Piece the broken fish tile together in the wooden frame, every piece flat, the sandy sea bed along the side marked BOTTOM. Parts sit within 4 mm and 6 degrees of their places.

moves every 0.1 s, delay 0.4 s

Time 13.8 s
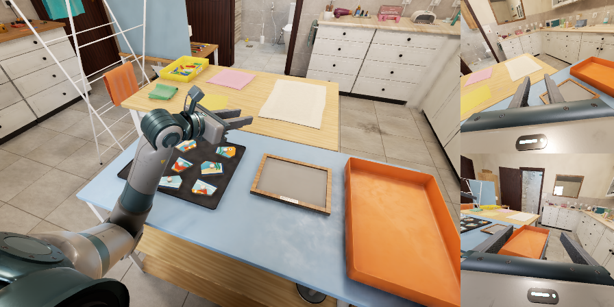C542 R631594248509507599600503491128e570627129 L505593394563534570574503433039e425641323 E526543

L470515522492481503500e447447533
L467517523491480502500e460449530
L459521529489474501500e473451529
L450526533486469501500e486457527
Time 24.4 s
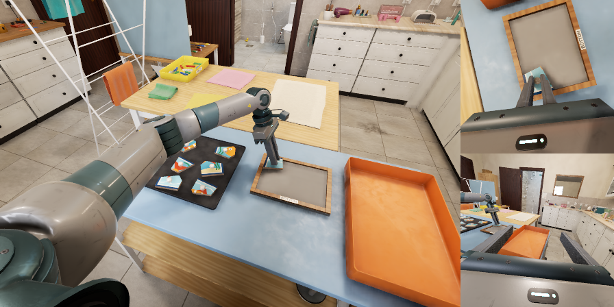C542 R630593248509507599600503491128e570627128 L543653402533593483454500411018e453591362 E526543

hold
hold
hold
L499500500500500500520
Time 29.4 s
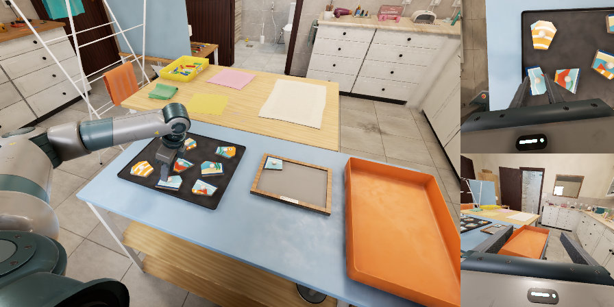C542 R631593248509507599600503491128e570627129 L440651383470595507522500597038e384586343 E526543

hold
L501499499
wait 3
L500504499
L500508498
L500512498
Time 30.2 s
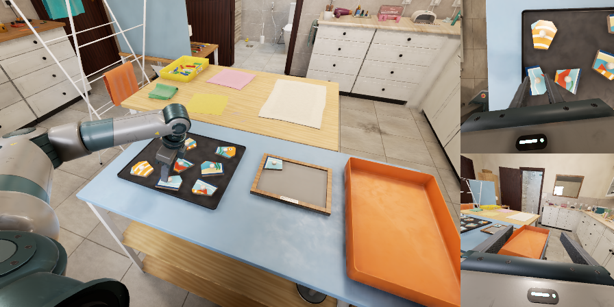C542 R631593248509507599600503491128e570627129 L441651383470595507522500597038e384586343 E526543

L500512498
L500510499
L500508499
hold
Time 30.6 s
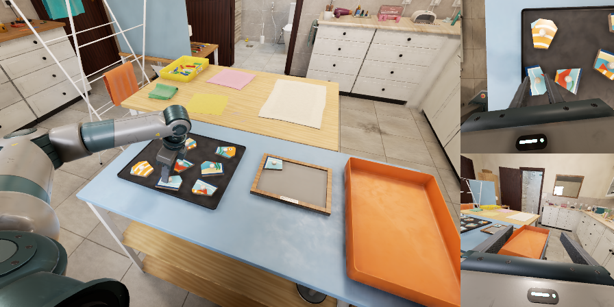C542 R631593248509507599600503491128e570627129 L441653383470595507522500597038e384587343 E526543

hold
L499501500
L499500499500500500462
hold
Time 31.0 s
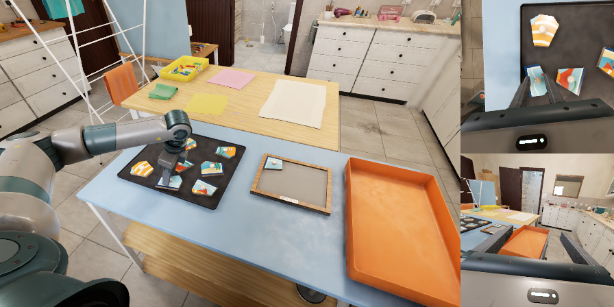C542 R631593248509507599600503491128e570627129 L441656383470595507522500597038e384588342 E526543

L500499499
hold
hold
hold
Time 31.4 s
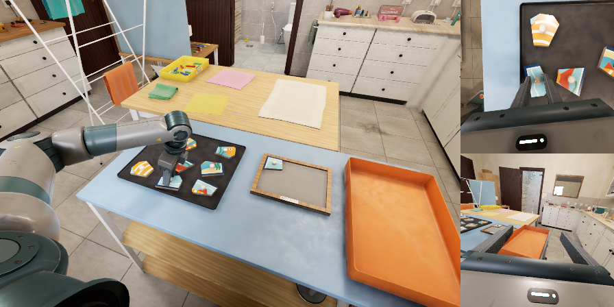C542 R631593248509507599600503491128e570627129 L441657383470595507522500597018e384588342 E526543

L500489499500502500500
L502478499500505500500
L510467500500514500500
L520463500500523500500
L535468501500532500500
L548476502500537500500e522492518
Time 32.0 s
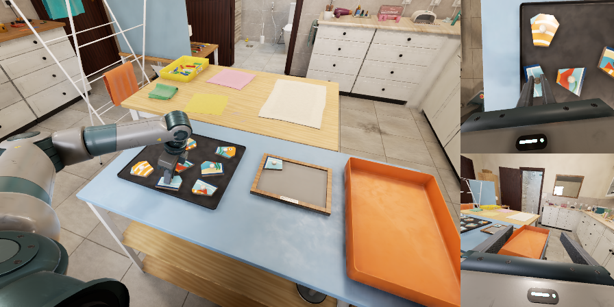C542 R631593248509507599600503491128e570627129 L441656383470595507523500597018e384587342 E526543

L556487502500539500500e528492521
L561493502500540500500e530495521
L562497502500540500500e532498520
L562498502500540499500e532503517
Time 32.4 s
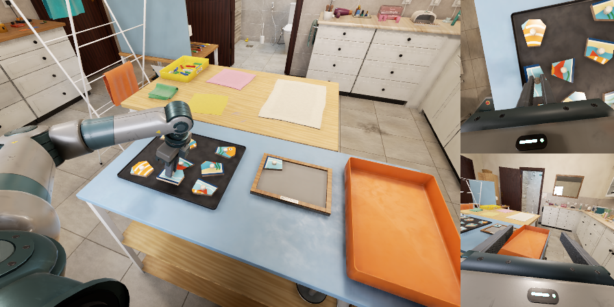C542 R631593248509507599600503491128e570627129 L448645383473595514547500588018e387584346 E526543

L562499502500540499500e533503516
L562499502500540499500
L562499502500540499500
L562499503500540499500
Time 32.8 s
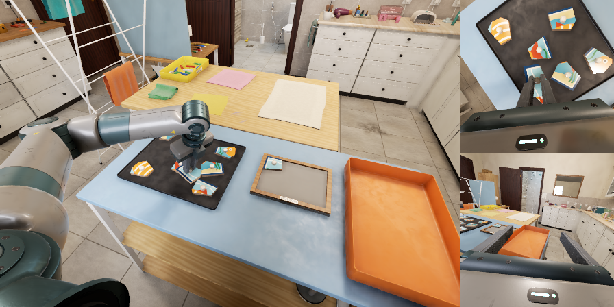C542 R631594248509507599600503491128e570627129 L467643384481595524580501560018e397583352 E526543

L562499502500540499500
L562499502500541499500
L562499502501541499500
L562499502501541499500
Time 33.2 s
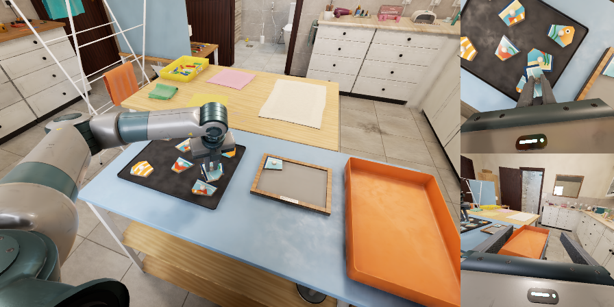C542 R631593248509507599600503491128e570627129 L486643385493595529598500521018e408584357 E526543

L562499503501540499500
L562498503500540499500
L562499502500540500500e538495509
L562499502500540499500e541492509
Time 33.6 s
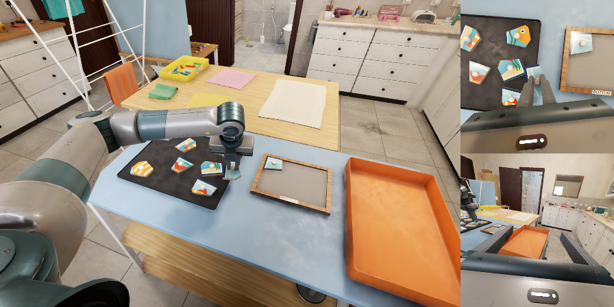C542 R631593248509507599600503491128e570627129 L506643386507595529597500476018e418585360 E526543

L562498502501541499500e544492508
L562498503501541499500e546495506
L562498503501541499500
L562499503500540499500
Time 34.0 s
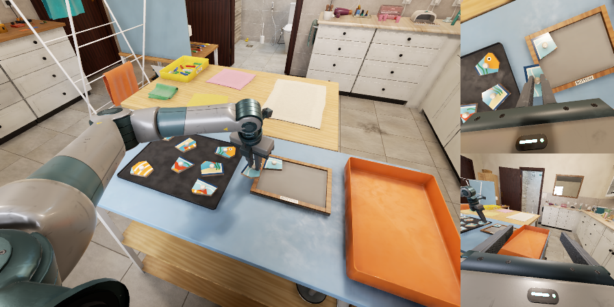C542 R631594248509507599600503491128e570627129 L526643387519596523578500437018e430583363 E526543

L562498502500540499500
L562498502500540499500
L562500502501540499500
L560502502501540499500
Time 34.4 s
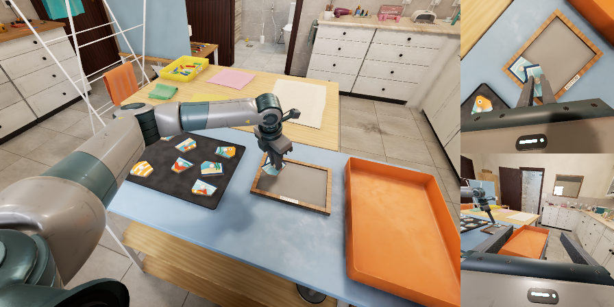C542 R631593248509507599600503491128e570627128 L545643388527595513543500410018e446582365 E526543

L554508502501537499500
L545515502501533499500
L530520501501525499500
L516521500501516499500
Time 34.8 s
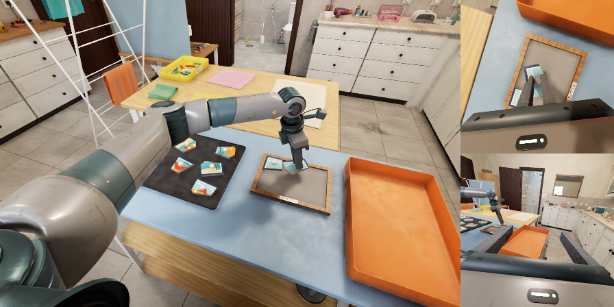C542 R630593248509507599600503491128e570626128 L565643389530595499501499400018e467580363 E526543

L506516500501509499500
hold
hold
L499500499
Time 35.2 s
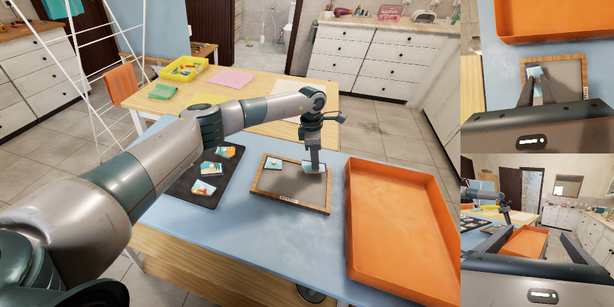C542 R630594248509507599600503491128e569626128 L579648389528595489467499406018e484580358 E526543

hold
hold
hold
hold
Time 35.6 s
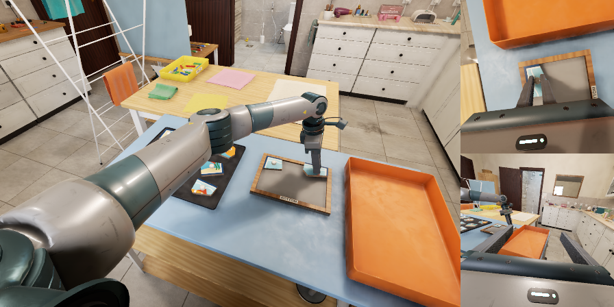C542 R630593248509507599600503491128e569626128 L580651390529595488462500408018e486582357 E526543

hold
L498499500
hold
L497499500
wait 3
L499500499
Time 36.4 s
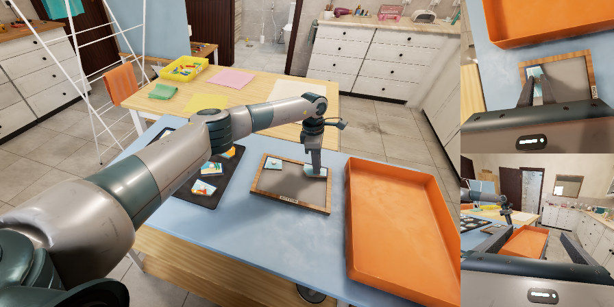C542 R630593248509507599600503491128e569627128 L580651390528595488462500408018e486582357 E526543

L500501499
L500502499
L500504500
L500505500
L501506501
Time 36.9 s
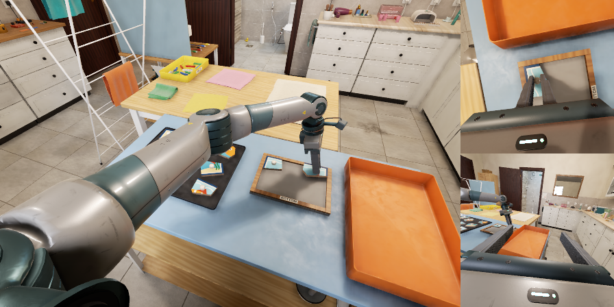C542 R630593248509507599600503491128e569627128 L580652390528595488462500408018e486582357 E526543

L501505500
L501504500
L500502500
hold
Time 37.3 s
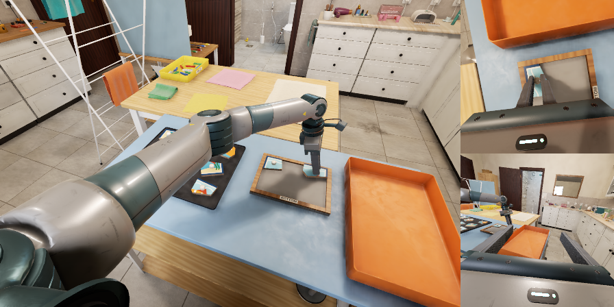C542 R630593248509507599600503491128e569627128 L580653390528595488462500408018e487583356 E526543

hold
hold
L499500499500500500520
R499499500
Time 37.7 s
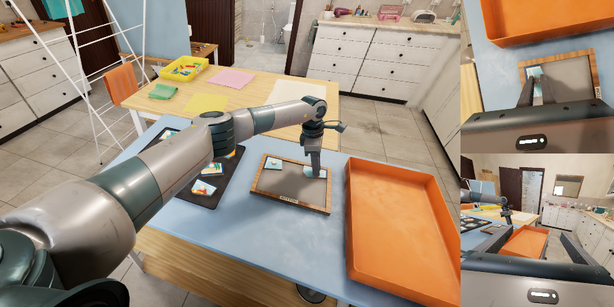C542 R630593248509507599600503491128e570627129 L581655390528595488462500408018e488583356 E526543

hold
L499499500
L499494500
L499487500
L492477502500498500500
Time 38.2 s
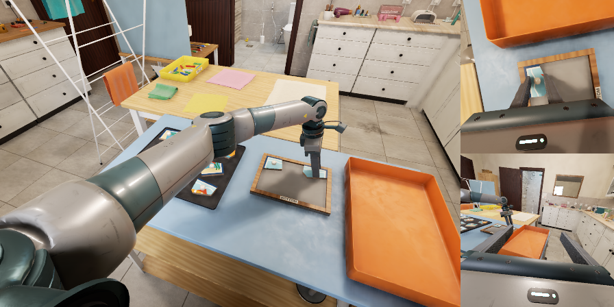C542 R630594248509507599600503491128e570627128 L581655390528595488462500408038e488583356 E526543

L480469507500494499500
L462469515500490499500
L444477522499487499500
L430487527499485499500
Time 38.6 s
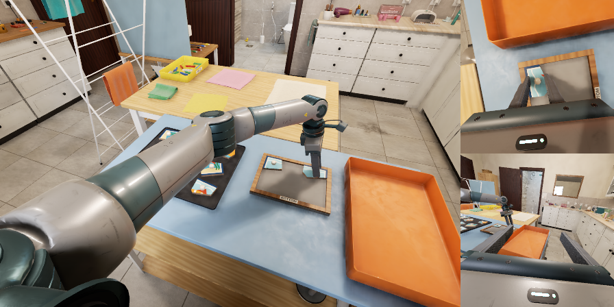C542 R630593248509507599600503491128e569627128 L581652390528595489462500407038e487582356 E526543

L423494530499484499500
L421498531499484499500
L420499531499483498500
L420499531500483498500
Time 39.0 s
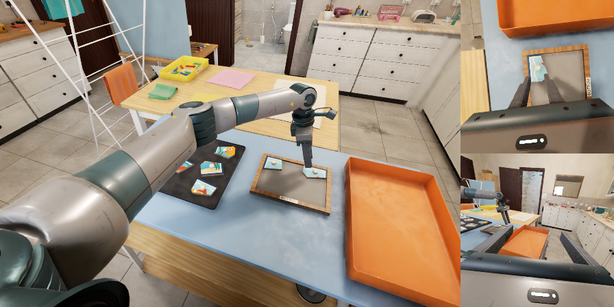C542 R630593248508507599600503491128e569627129 L566644396530595492474500403038e470579363 E526543

L420499531500483499500
L420499531500483499500
L420499532500483499500
L420499532500483499500
